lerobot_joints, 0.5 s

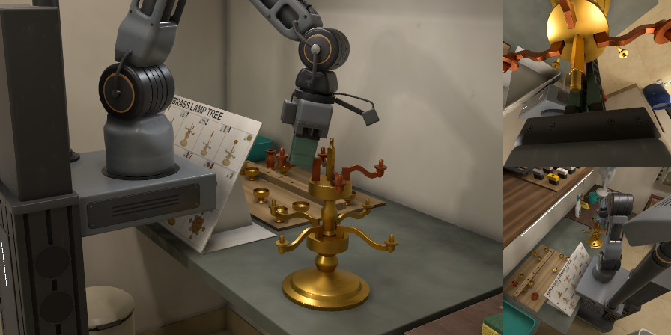R joints 62 15 116 -6 58 152, 218 -333 253, -15 9 -98, -51 -86 0, 6. Torso joints 575. Base. Camera -419 -1151 533, 53 80 -28, 84 -55 1
{"j1.pos": 61.9, "j2.pos": 15.3, "j3.pos": 115.6, "j4.pos": -6.1, "j5.pos": 57.7, "j6.pos": 152.4, "grip.pos": 6, "t1.pos": 575.4, "forward.pos": 0.0, "left.pos": 0.0, "turn_left.pos": 0.0}

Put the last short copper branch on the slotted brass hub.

{"j1.pos": 61.9, "j2.pos": 17.5, "j3.pos": 116.6, "j4.pos": -6.4, "j5.pos": 54.8, "j6.pos": 153.0, "grip.pos": 19, "t1.pos": 575.4, "forward.pos": 0.0, "left.pos": 0.0, "turn_left.pos": 0.0}
